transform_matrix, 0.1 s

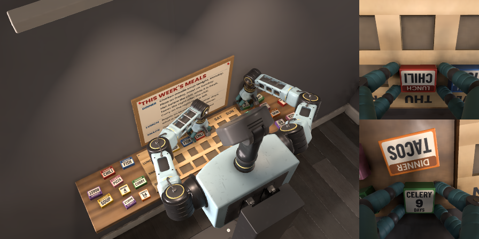R 505 -405 21, 4 0 -100, 13 99 1, 39, tips 19 -27 131, 19 28 131, -19 27 131, -19 -27 131. L 462 -89 28, 0 0 -100, 1 100 0, 52, tips 19 33 131, 19 -35 131, -19 -35 131, -19 34 131. Base. Camera -306 413 1461, 51 -27 -82, -49 -87 -3
right matrix: -0.991 0.127 0.044 0.505 0.128 0.992 0.003 -0.405 -0.043 0.009 -0.999 0.021; gripper: 0.039; thumb: 0.019 -0.027 0.131; index: 0.019 0.028 0.131; middle: -0.019 0.027 0.131; ring: -0.019 -0.027 0.131
left matrix: -1.000 0.013 0.002 0.462 0.013 1.000 -0.002 -0.089 -0.002 -0.002 -1.000 0.028; gripper: 0.052; thumb: 0.019 0.033 0.131; index: 0.019 -0.035 0.131; middle: -0.019 -0.035 0.131; ring: -0.019 0.034 0.131
base: 0.000 0.000 0.000

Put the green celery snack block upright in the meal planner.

right matrix: -0.991 0.127 0.043 0.505 0.128 0.992 0.003 -0.405 -0.043 0.009 -0.999 0.022; gripper: 0.021; thumb: 0.019 -0.011 0.125; index: 0.019 0.002 0.122; middle: -0.019 0.002 0.122; ring: -0.019 -0.002 0.122
left matrix: -1.000 0.013 0.003 0.462 0.013 1.000 -0.001 -0.090 -0.003 -0.001 -1.000 0.029; gripper: 0.055; thumb: 0.019 0.034 0.131; index: 0.019 -0.037 0.131; middle: -0.019 -0.036 0.131
